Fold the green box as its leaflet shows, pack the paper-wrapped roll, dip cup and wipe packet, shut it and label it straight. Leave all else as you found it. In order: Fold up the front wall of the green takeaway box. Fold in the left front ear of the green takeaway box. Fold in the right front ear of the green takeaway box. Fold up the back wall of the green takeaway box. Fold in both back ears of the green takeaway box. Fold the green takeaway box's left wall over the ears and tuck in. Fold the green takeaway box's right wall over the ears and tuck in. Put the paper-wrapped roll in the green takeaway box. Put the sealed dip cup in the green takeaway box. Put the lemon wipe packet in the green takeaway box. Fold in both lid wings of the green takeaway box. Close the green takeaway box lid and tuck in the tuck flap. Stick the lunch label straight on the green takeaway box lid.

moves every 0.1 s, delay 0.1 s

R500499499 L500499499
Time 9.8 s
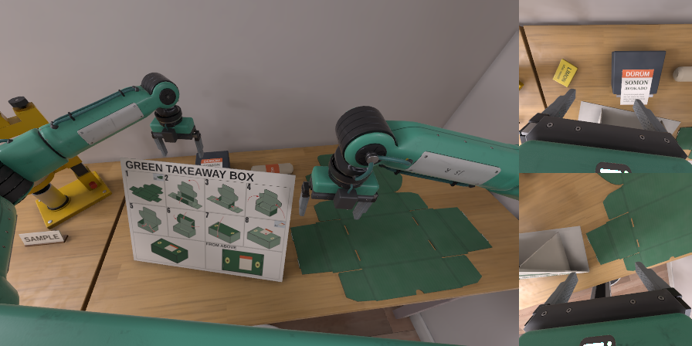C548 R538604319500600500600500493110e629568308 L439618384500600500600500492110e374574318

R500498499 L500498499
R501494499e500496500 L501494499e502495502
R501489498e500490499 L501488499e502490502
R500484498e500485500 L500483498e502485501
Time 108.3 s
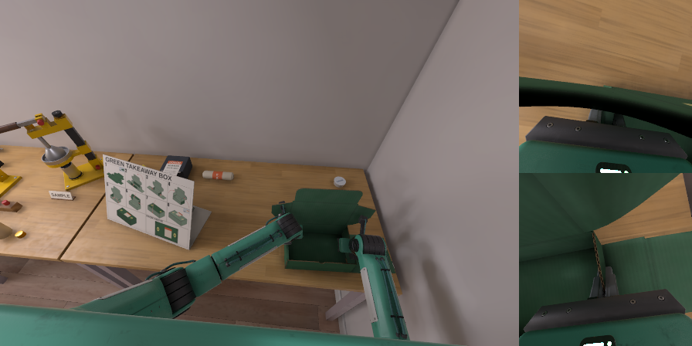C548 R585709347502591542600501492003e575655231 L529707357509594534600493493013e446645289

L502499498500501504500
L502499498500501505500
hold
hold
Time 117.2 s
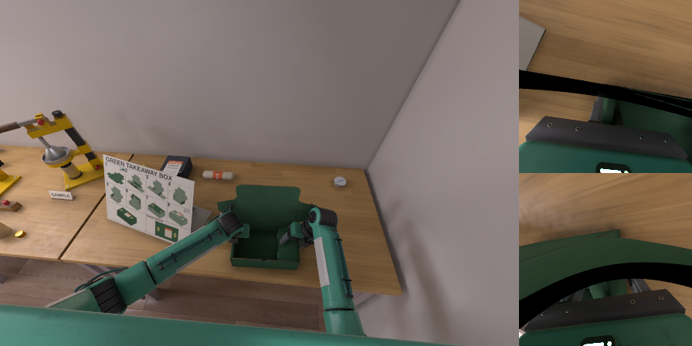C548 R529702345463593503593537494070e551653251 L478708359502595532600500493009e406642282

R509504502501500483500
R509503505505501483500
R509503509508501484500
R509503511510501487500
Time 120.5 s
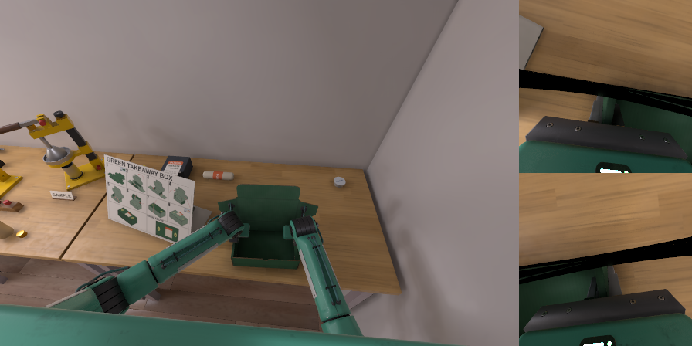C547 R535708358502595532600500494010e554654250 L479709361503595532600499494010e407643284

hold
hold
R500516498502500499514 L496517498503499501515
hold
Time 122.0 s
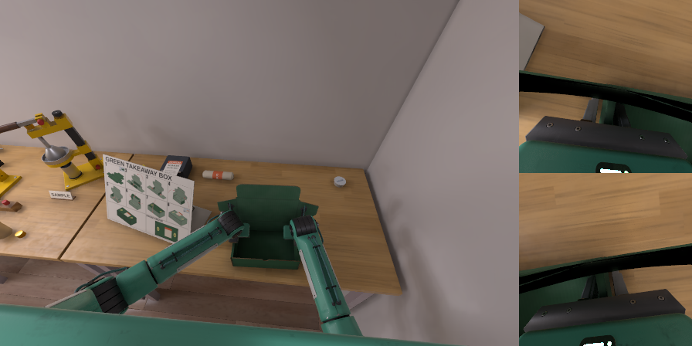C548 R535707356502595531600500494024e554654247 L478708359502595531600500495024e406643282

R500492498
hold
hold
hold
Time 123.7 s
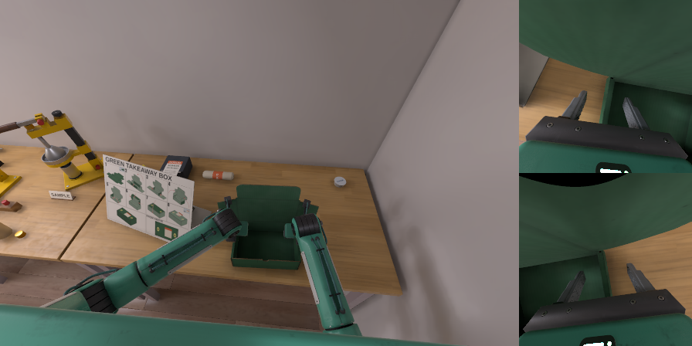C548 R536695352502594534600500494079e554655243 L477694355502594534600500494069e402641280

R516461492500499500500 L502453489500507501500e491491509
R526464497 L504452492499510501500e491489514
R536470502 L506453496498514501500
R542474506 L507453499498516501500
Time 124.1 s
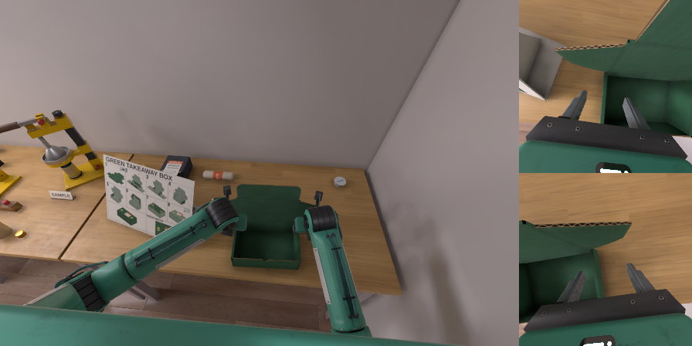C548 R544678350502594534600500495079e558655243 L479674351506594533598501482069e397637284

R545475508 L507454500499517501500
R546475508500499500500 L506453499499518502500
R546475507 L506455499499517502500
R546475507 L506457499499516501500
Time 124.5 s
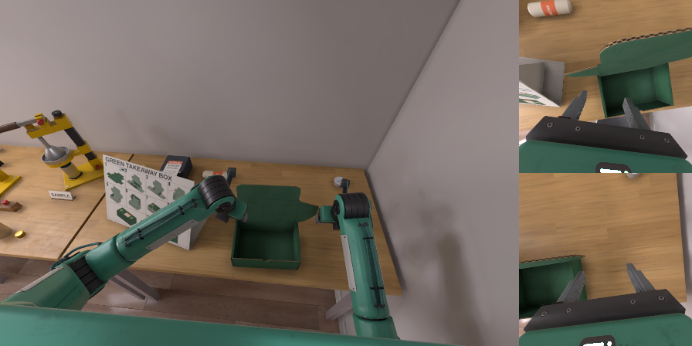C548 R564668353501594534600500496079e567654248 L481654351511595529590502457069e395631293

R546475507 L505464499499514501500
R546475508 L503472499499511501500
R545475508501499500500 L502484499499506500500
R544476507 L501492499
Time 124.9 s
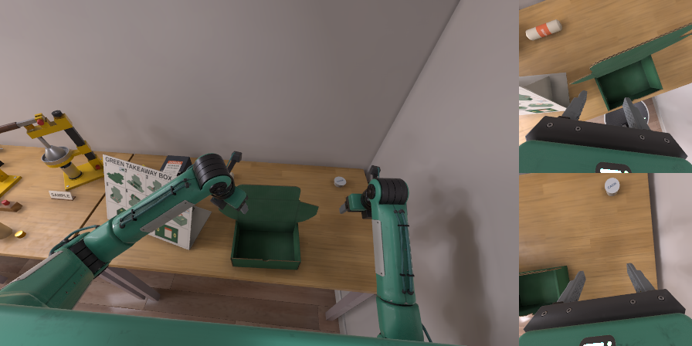C548 R584658357501594534600500496079e578652256 L482640350515595525581503441069e396625302

R539478505 L501497498500501500500
R533481505
R523487503
R514491501
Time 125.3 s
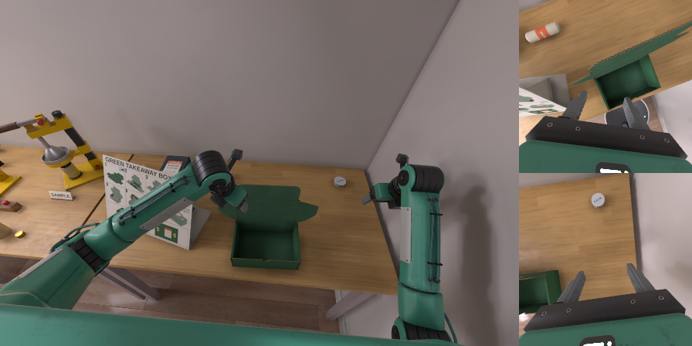C548 R600649360501594534600500497079e588648262 L483639350516596525580503440069e396624303

R507495500
hold
R499500499
hold
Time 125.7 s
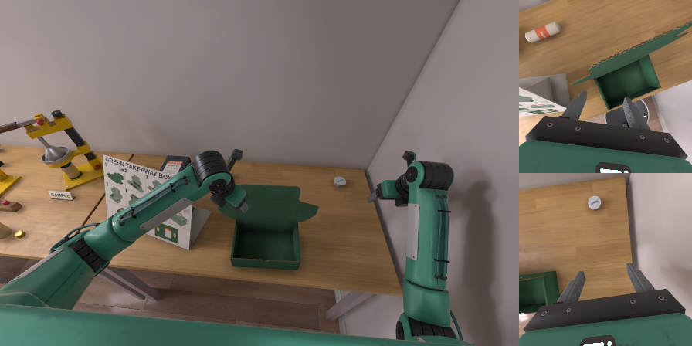C548 R602648360501594534600500497079e591647263 L483639350516596525580503440069e396624303

hold
hold
R499499499
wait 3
B501502500
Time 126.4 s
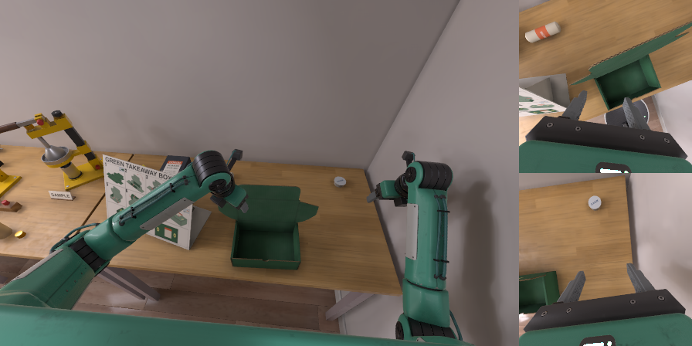C548 R602648360501594534600500497079e591647263 L483639350516596525580503440069e396624303

B506508499
B512518497
B518527496
R494499502 B524536495
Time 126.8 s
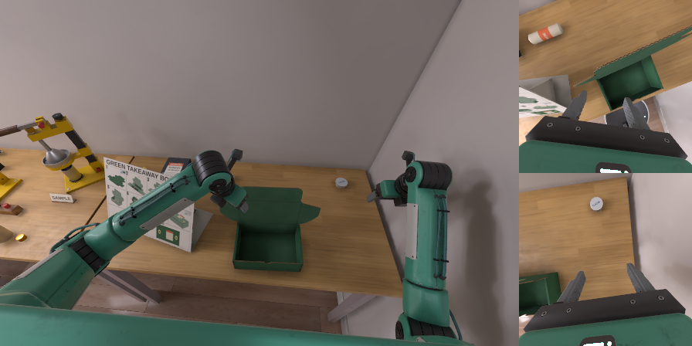C547 R601648361501594535600500497079e590647264 L482639351515596525580503440069e395624303

B528542495
B532549494
B535552493
B537554492
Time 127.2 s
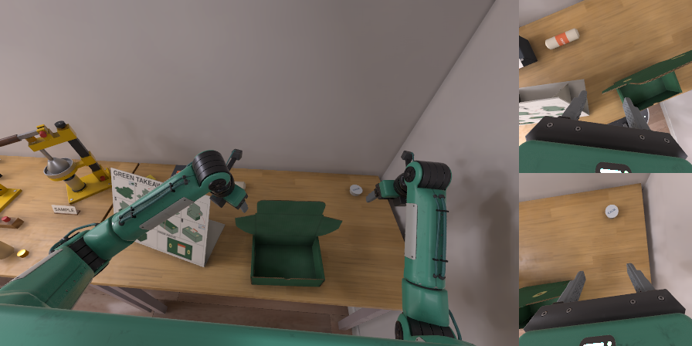C548 R602648360501594534600500497079e593647262 L482639351516596525580503440069e398624301

B537555492
B536554493
B535553493
B531547494
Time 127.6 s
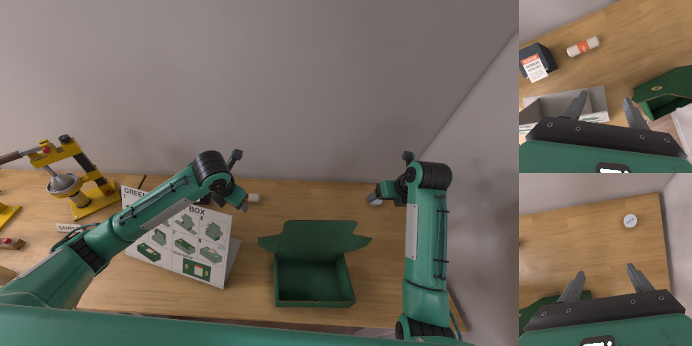C548 R602648360501594534600500497079e593647261 L483639350516596525580503440069e399624300

B528542495
B524535496
B518527496
B512518497
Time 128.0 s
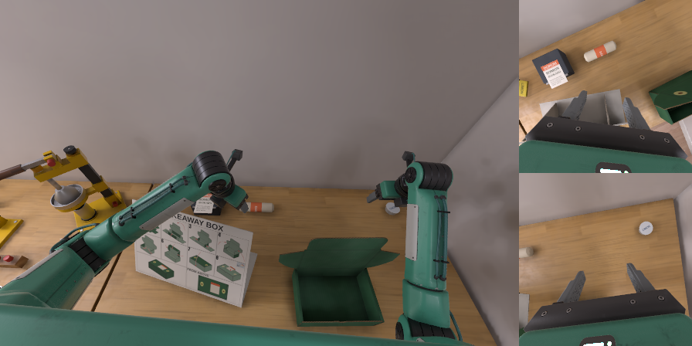C548 R602648359501594534600500497079e593647261 L483639350516596525580502440069e398624301

B506509499
hold
hold
hold
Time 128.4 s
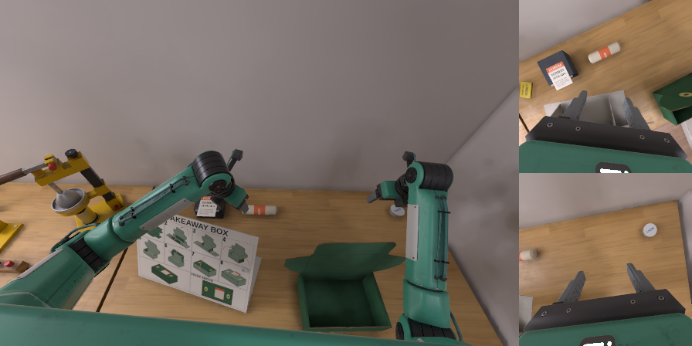C548 R602648359501594534600500497079e591647263 L483639350516596525580503440069e396624303

hold
hold
hold
hold
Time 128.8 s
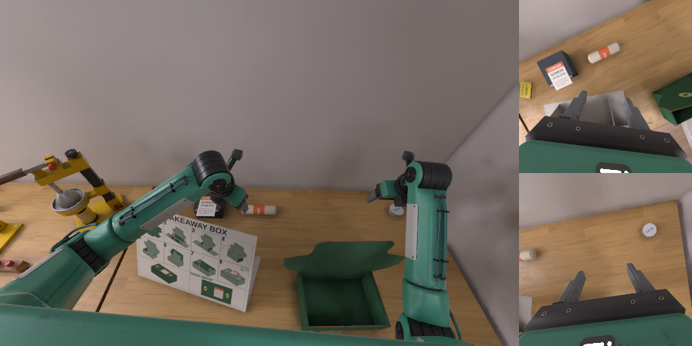C548 R602648360501594534600500497079e591647263 L483639350516596525580503440069e396624303

hold
hold
hold
Le494490507
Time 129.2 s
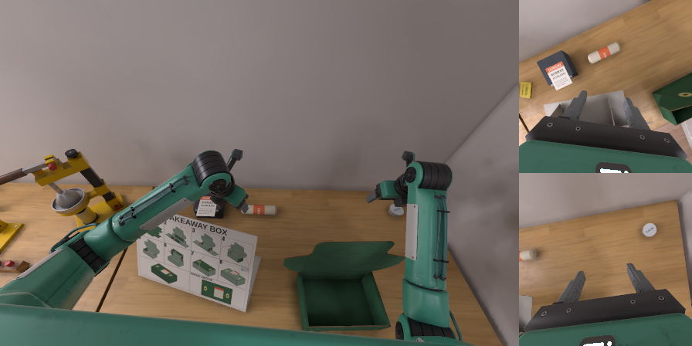C548 R602648360501594534600500497079e591647264 L483639350516596525580503440069e396624303

Le486477514
L499498500e482469518
Le483467518
Le485467518
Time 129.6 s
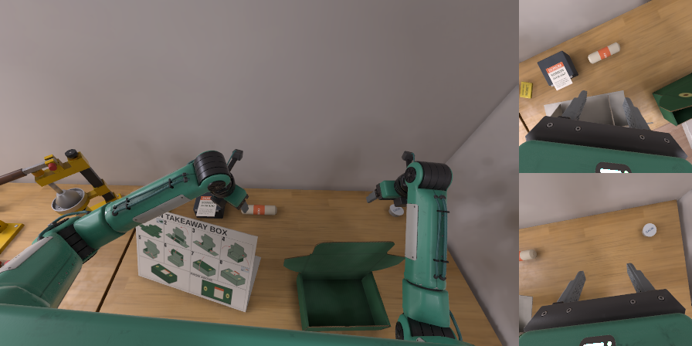C548 R602648360501594534600500497079e591647263 L483639350515596525580503440069e391616308

Le487467517
Le489466516
Le491465515
L501499499e493465515
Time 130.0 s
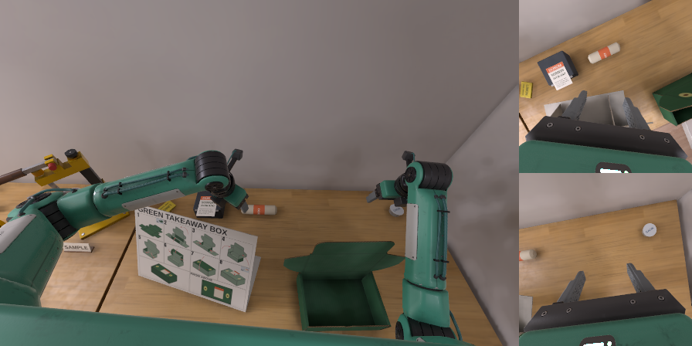C548 R602648360501594534600500497079e591647263 L483639350515596525580503440069e385602315

L500499499e495472512
Le498485506
hold
hold
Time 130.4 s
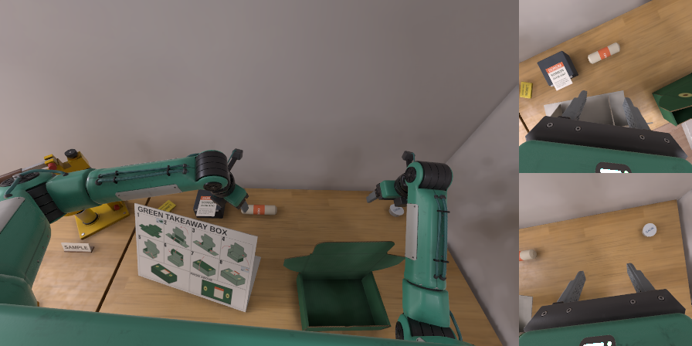C548 R602648360501594534600500497079e591647263 L483639350515596525580503440069e383590319

hold
hold
R504495498 L501503502500502500500
R510491497 L503508507500505500500
R518488495500499500500 L506516513500508501500
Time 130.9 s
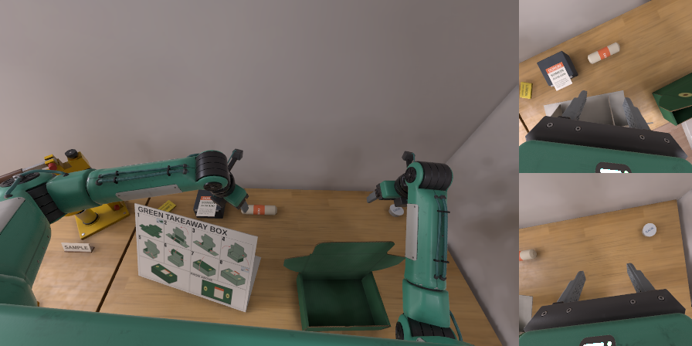C548 R603648360501594534600500497079e591647263 L483640351516596525579503439069e383591319

R526487495 L509523519500511501500
R531493499500499500500 L511529524499515501500
R533503503500498500500 L512534527499517501500
R532517510 L512536527499518501500
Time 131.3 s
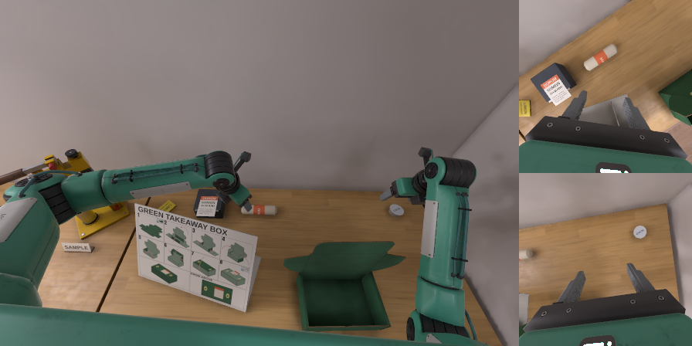C548 R613644359501594534600500498079e597644264 L486649359518596521568503427069e387593321

R530529515500499500500 L512536525499518501500
R527536517 L512536523499518501500
R527538518 L512535522499518501500e528507511
R527540518 L511535521499518501500
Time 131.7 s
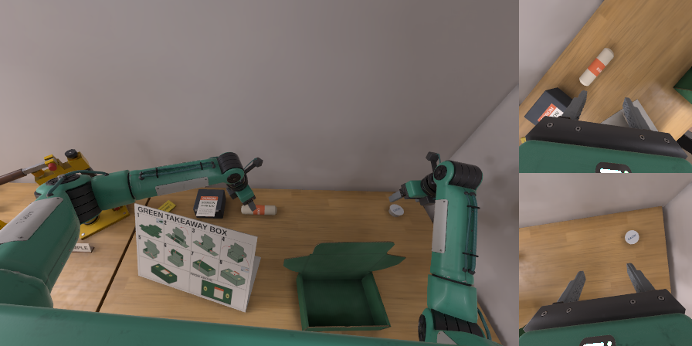C548 R626655365499594534600500501079e602642265 L492666371521597513546502411069e396597324

R527540518 L510535520499518501500
R526540519 L508536518499518501500
R526540519 L507535517500518501500
R527539519 L506531515500516501500
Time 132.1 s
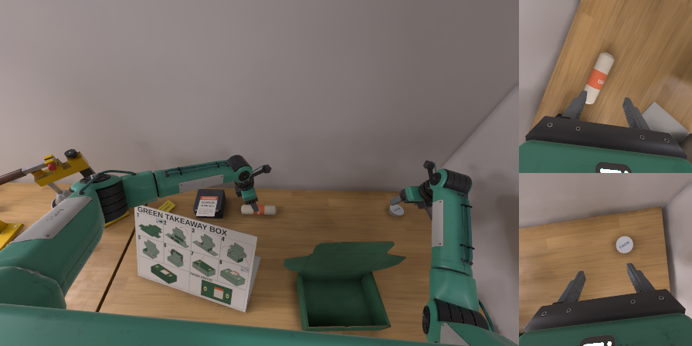C548 R637673373499594534600501501079e605639269 L496681380522597505520501402069e409601328

R526538518 L504527512499514501500
R522534516 L502518508500510501500
R518529513 L501511505500506500500
R513520509 L500504502500503500500
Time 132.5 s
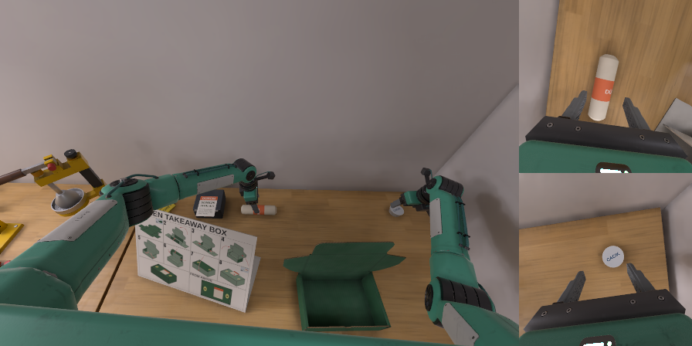C548 R648690381499594534600501501079e607632279 L498693386521598500499500400069e421606328

R508511505
R503504502
hold
L499499499
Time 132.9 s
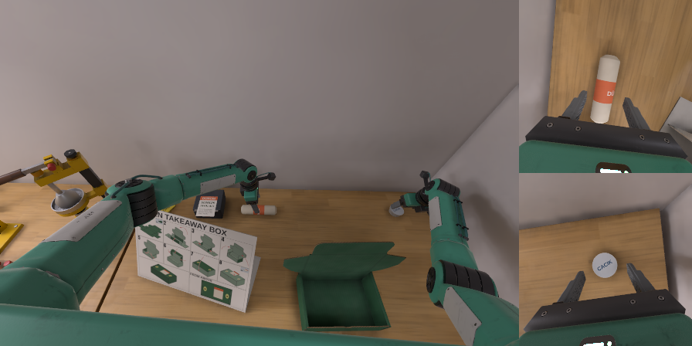C548 R653697385500594534600500501079e609627285 L499695386521598499497499400069e423606328

hold
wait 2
R498497498 L498499498
R497497498 L497498498
hold
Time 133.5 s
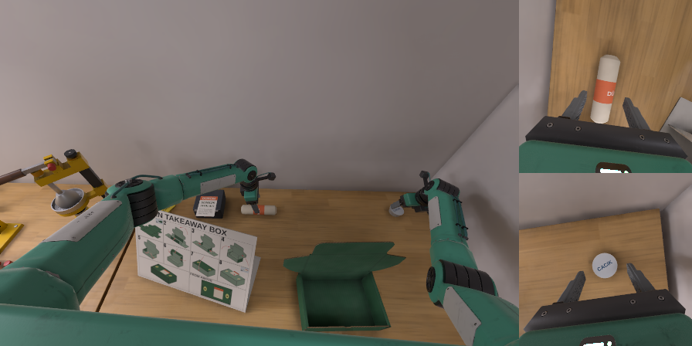C548 R653697385500594534600500501079e609627285 L499695387521598499497500400069e423606328

R498498499
hold
hold
R499506499500500500496 L502507499501500500496
R499514498 L505516499
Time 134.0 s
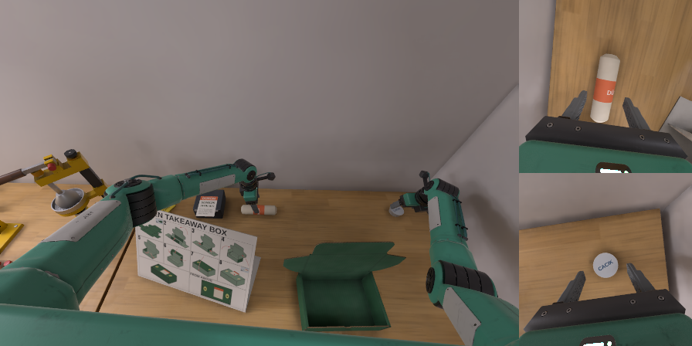C548 R653696385500594534600500501079e609627285 L498695386521598499497500400069e422606328

R498520498501500500496 L505524498500501500496
R499523498 L503526498
R499518499500500500496 L501521498500500500496
R498510498 L499514498
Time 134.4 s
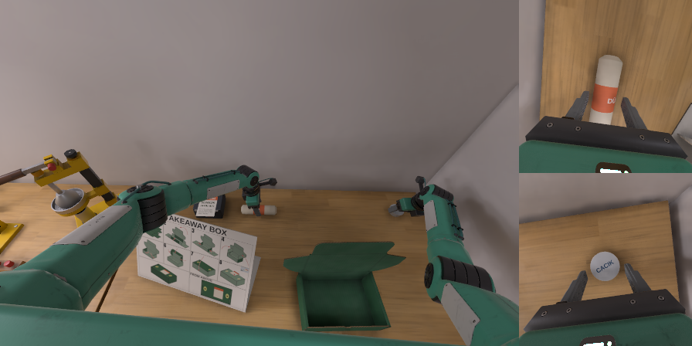C548 R652705385499594535600500501071e608626288 L501704387521598499496500400062e429611326

R498503498500500500496 L499505499501500500496
hold
R499497498500500500496 L498498499500500500496
hold
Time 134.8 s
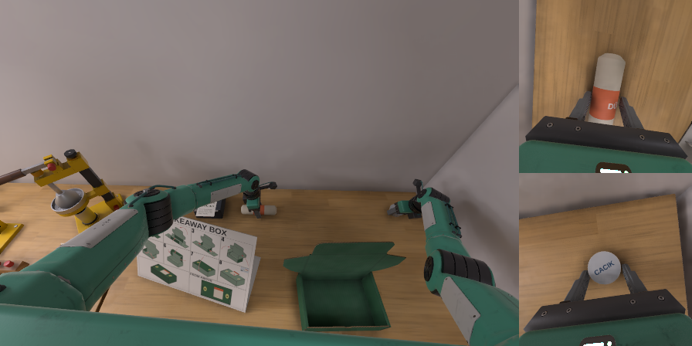C548 R652709385499594534600500501063e608624290 L501708386521598499496500400054e432613325

R499498499500500500496 L499499499500500500496
hold
R498498498500500499496 L499499498500500500496
hold
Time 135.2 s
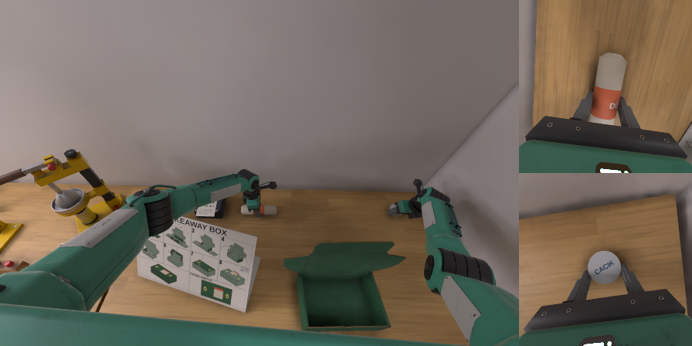C548 R652709385499594534600501501057e608623290 L501708387521598499496500400046e432612325

hold
R499498498500500500506
hold
hold
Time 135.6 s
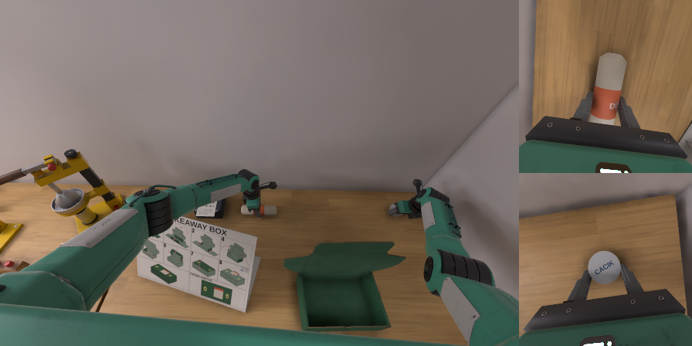C548 R652709385500594534600500501056e608624290 L501708386520598499496500400046e432612325

hold
R498495499 L499496499e503496503
R498491498 L499492498
R497486495 L501484497
